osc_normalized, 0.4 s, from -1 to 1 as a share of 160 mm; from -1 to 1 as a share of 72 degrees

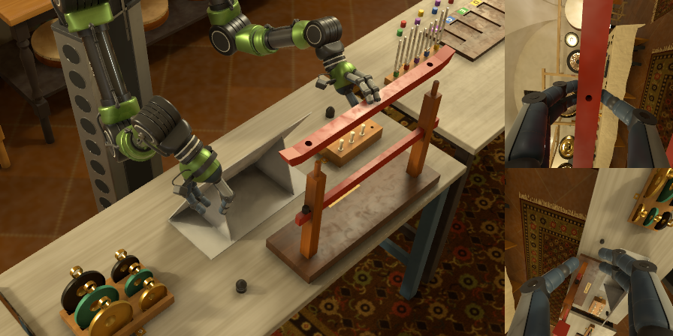R 566 -423 441, 21 3 -98, -97 -14 -21, 28, tips 0 -23 145, 12 22 146, -12 22 146. L 695 69 430, 89 -45 -4, -4 0 -100, 24, tips 0 21 144, 12 -20 146, -12 -20 146. Base. Camera 1161 -1202 1587, -37 58 -72, 84 54 1

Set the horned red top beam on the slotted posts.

[0.000, 0.000, 0.000, 0.000, 0.000, 0.000, 0.55, 0.000, 0.000, 0.000, 0.000, 0.000, 0.000, 0.000, 0.000, 0.000, 0.051, 0.024, -0.076, 0.003, -0.015, -0.001, 0.85, 0.000, 0.000, 0.000, 0.000, 0.000, 0.000, 0.000, 0.000, 0.000, 0.000, 0.000, 0.000]
